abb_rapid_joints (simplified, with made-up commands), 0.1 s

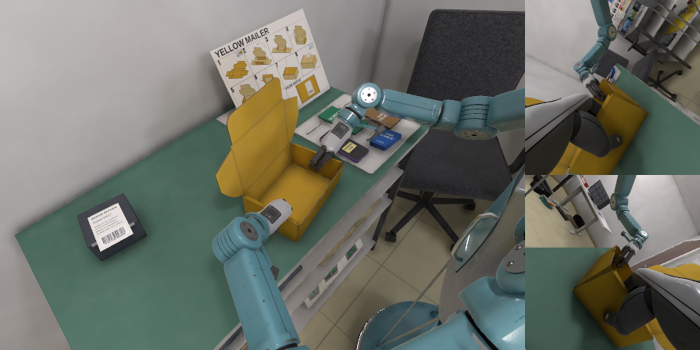R joints 46 17 -38 78 79 -65 -78, 537 -23 835, 27 31 -91, -16 95 27, 3, tips 12 37 122, 19 54 124, 3 56 124. L joints 30 46 -28 97 94 -59 -78, 492 205 836, 32 -24 -92, -4 96 -27, 4, tips 14 -39 123, 20 -58 124, 2 -57 122. Torso joints 281. Base. Camera 181 507 1471, 51 -45 -73, -71 -70 -6
T_ROB_R: MoveAbsJ [46.3,17.1,-37.9,78.2,79.1,-65.5,-78.2], v10, fine, tool0;
T_ROB_R: g_MoveTo 3.3;
T_ROB_R: Set_thumb [12.3,36.7,122.0];
T_ROB_R: Set_index [18.8,54.0,124.3];
T_ROB_R: Set_middle [3.2,55.9,124.5];
T_ROB_L: MoveAbsJ [29.9,46.1,-28.0,96.9,93.6,-58.7,-77.9], v10, fine, tool0;
T_ROB_L: g_MoveTo 3.7;
T_ROB_L: Set_thumb [14.0,-38.7,122.6];
T_ROB_L: Set_index [19.7,-57.5,124.4];
T_ROB_L: Set_middle [1.9,-57.2,122.1];
Set_torso [281.4];
Set_base [0.0,0.0,0.0];

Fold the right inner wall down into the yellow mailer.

T_ROB_R: MoveAbsJ [41.6,20.1,-37.9,87.3,74.6,-62.4,-69.9], v400, fine, tool0;
T_ROB_R: g_MoveTo 0.0;
T_ROB_R: Set_thumb [19.3,60.7,112.0];
T_ROB_R: Set_index [19.8,35.1,115.3];
T_ROB_R: Set_middle [4.4,44.6,118.4];
T_ROB_L: MoveAbsJ [30.0,45.6,-28.0,96.3,94.6,-59.4,-79.4], v30, fine, tool0;
T_ROB_L: g_MoveTo 0.0;
T_ROB_L: Set_thumb [15.1,-59.8,113.6];
T_ROB_L: Set_index [19.8,-44.7,119.2];
T_ROB_L: Set_middle [4.7,-43.9,113.5];
Set_base [-0.1,0.0,0.0];
